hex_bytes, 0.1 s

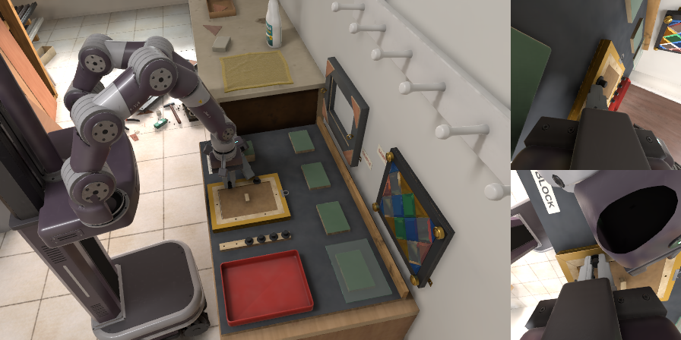R -129 870 817, 0 100 -1, 99 1 17, 13. L -66 873 850, 48 57 -67, 32 -82 -47, 0. Base. Camera 923, -4 71 71, 100 5 0

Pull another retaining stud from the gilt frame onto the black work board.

8008027A8800800800FFF8047FF804800800800FFF800800800
